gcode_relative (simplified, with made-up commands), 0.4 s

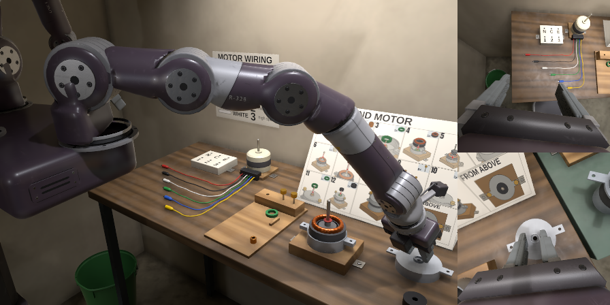R 490 -634 51, 53 -14 -83, -27 -96 -1, 27. L 402 255 293, 48 -11 -87, -22 -98 1, 94. Base. Camera -279 -745 571, 72 58 -37, 61 -79 -5

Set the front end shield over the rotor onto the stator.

T1 G91 G1 X4.7 Y-0.5 Z-7.6
